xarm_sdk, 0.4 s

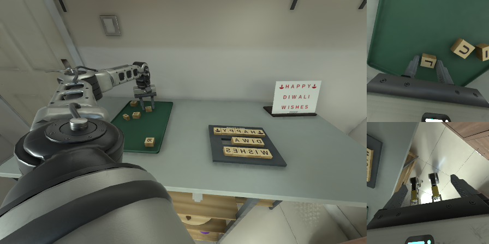R 387 -116 184, 0 0 -100, 0 -100 0, 110. L 314 679 30, 0 0 -100, -93 38 0, 44. Base. Head 52 37. Camera 94 68 390, 49 63 -61, 79 -62 0
right.set_servo_cartesian([386.5, -115.6, 184.1, -180.0, 0.0, -0.2])
right.set_gripper_position(850)
left.set_servo_cartesian([313.7, 679.3, 30.3, -179.9, 0.0, -112.0])
left.set_gripper_position(339)
base.move(0.0, 0.0, 0.0)
head.move(51.9, 37.3)

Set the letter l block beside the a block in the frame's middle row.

right.set_servo_cartesian([386.5, -115.7, 184.1, -180.0, 0.0, -0.2])
left.set_servo_cartesian([313.7, 679.1, 30.7, -179.9, 0.0, -112.0])
left.set_gripper_position(153)
